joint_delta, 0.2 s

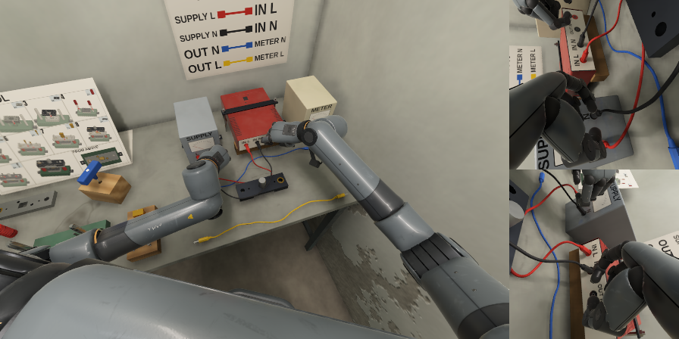R joints 35 22 -40 89 60 -49 -56, 625 45 88, 44 19 -88, -1 98 21, 8, tips 17 29 108, 26 64 109, 6 44 75, -13 40 66. L joints 0 47 -42 123 -20 -69 17, 500 245 83, 34 62 -70, -87 50 2, 11, tips 17 -27 107, 26 -66 109, 6 -44 74, -13 -41 66. Torso joints 741. Base. Head 12 55. Camera 121 15 635, 56 12 -82, 21 -98 0

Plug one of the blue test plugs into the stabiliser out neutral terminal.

R503499484515386474607500t499500500i500500501m500500499r500500500 L480473511501462470568501t500500500i500500500m500500500r500500500 B500500500 E500500
